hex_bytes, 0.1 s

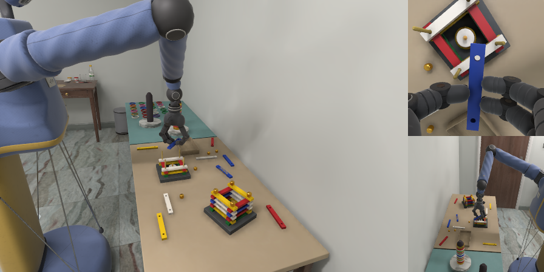R -127 515 1073, 0 100 0, -94 0 35, 13, tips 0 -20 158, 15 16 159, -15 16 160. Base. Camera 644, 2 40 92, 100 -5 0

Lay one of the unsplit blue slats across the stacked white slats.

88D7A580180280866FFFC800800800800800800800800800800800800
